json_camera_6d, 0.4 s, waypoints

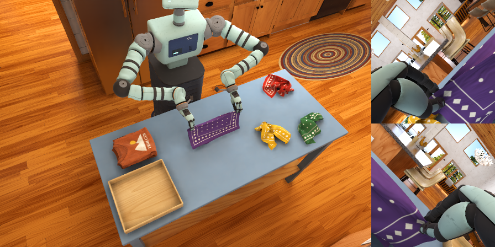R 34 26 1347, 16 83 53, 41 44 -80, 0, tips 13 30 105, 17 42 105, 5 41 106. L 294 -72 1423, 16 83 53, -40 -44 80, 0, tips 14 -34 103, 17 -46 104, 4 -47 104. Base. Camera 2098, 3 -57 -82
{"right": {"position": [0.034, 0.026, 1.347], "rotation": [0.900, -0.341, 0.270, 0.406, 0.438, -0.802], "gripper": 0.000, "thumb": [0.013, 0.030, 0.105], "index": [0.017, 0.042, 0.105], "middle": [0.005, 0.041, 0.106]}, "left": {"position": [0.294, -0.072, 1.423], "rotation": [-0.902, 0.341, -0.265, -0.402, -0.441, 0.803], "gripper": 0.000, "thumb": [0.014, -0.034, 0.103], "index": [0.017, -0.046, 0.104], "middle": [0.004, -0.047, 0.104]}, "base": [0.000, 0.000, 0.000]}

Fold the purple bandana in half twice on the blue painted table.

{"right": {"position": [0.022, 0.013, 1.366], "rotation": [0.900, -0.341, 0.270, 0.399, 0.398, -0.826], "gripper": 0.000, "thumb": [0.015, 0.051, 0.096], "index": [0.016, 0.026, 0.098], "middle": [0.004, 0.034, 0.102]}, "left": {"position": [0.283, -0.086, 1.444], "rotation": [-0.902, 0.341, -0.265, -0.394, -0.399, 0.828], "gripper": 0.000, "thumb": [0.015, -0.049, 0.096], "index": [0.017, -0.036, 0.100], "middle": [0.004, -0.043, 0.102]}, "base": [0.000, 0.000, 0.000]}
